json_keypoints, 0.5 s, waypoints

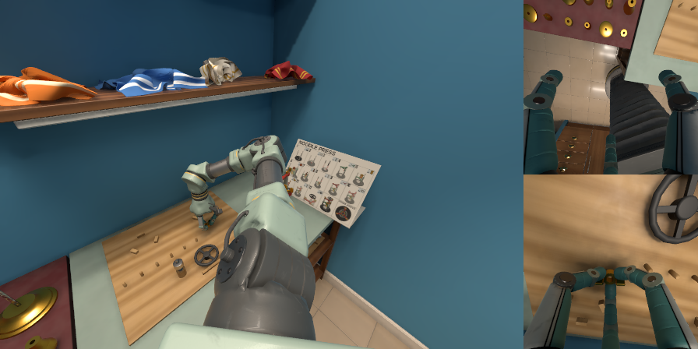R 320 -603 46, 0 0 -100, 83 56 0, 15, tips 0 -16 145, 13 7 145, -14 8 145. L 451 -29 325, 0 0 -100, 0 -100 0, 142, tips 0 82 147, 71 -41 147, -71 -41 147. Base. Head -84 32. Camera 34 -93 634, 9 -84 -53, -99 -10 0
{"right": {"points": [320.1, -603.7, 166.2, 305.4, -613.4, 46.2, 334.7, -593.5, 46.2], "thumb": [0.0, -16.5, 145.5], "index": [12.6, 6.6, 144.9], "middle": [-14.3, 8.1, 145.4]}, "left": {"points": [451.7, -29.0, 445.2, 451.5, -109.8, 325.1, 451.3, 52.3, 325.3], "thumb": [0.0, 82.0, 146.6], "index": [71.1, -41.0, 146.5], "middle": [-71.1, -41.0, 146.5]}, "base": [0.0, 0.0, 0.000], "head": [-1.466, 0.560]}

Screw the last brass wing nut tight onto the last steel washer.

{"right": {"points": [258.9, -635.0, 241.1, 254.0, -644.2, 121.1, 263.2, -625.2, 121.2], "thumb": [0.0, -7.9, 141.8], "index": [0.5, 0.7, 138.5], "middle": [-0.4, -0.1, 137.8]}, "left": {"points": [451.5, -29.0, 445.3, 451.3, -109.9, 325.1, 451.0, 52.2, 325.4]}, "base": [0.1, 0.0, 0.000]}
